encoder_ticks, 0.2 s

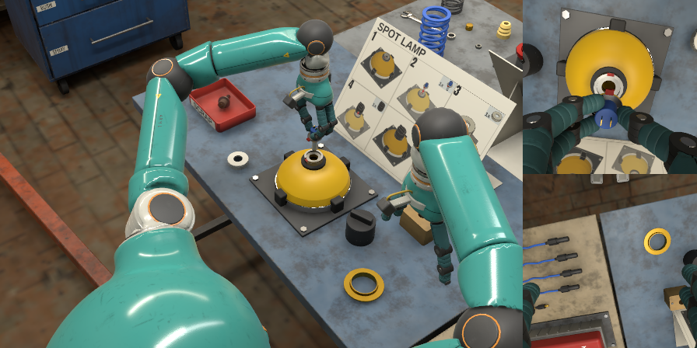R joints 152 49 -87 89 128 -97 -17, 439 -21 320, 0 0 -100, 0 100 0, 126, tips 0 -75 146, 12 74 147, -12 74 147. L joints 99 95 -56 92 -78 102 129, 496 427 188, 1 -1 -100, -25 97 -1, 11, tips 0 14 145, 12 -13 146, -12 -16 147. Torso joints 386. Base. Camera -66 -562 1193, 28 65 -71, 90 -43 -3
3778,2606,1056,3056,3500,946,1852,126,0,-75,146,12,74,147,-12,74,147,3169,3127,1416,3098,1162,3205,3514,11,0,14,145,12,-13,146,-12,-16,147,386,0,0,2048

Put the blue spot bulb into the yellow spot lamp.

3778,2606,1056,3056,3500,946,1852,126,0,-75,146,12,74,147,-12,74,147,3167,3127,1416,3100,1162,3202,3515,0,0,6,143,12,-8,144,-12,-8,144,386,0,0,2048
